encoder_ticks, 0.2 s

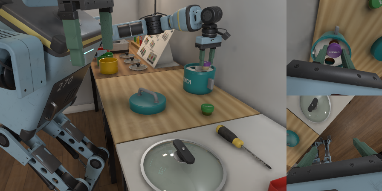R joints 23 134 35 103 137 -97 34, 402 -331 348, 0 0 -100, 0 -100 0, 110. L joints 129 38 -85 68 91 -101 -21, 628 311 152, 0 1 -100, -78 -63 0, 42. Torso joints 331. Base. Camera 593 -690 438, -24 87 -43, 97 26 -2
2313,3568,2444,3223,3609,948,2431,110,3519,2486,1085,2826,3087,895,1812,42,331,0,0,2048

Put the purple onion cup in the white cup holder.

2313,3567,2444,3223,3609,948,2431,110,3502,2493,1085,2838,3081,910,1816,37,331,0,0,2048
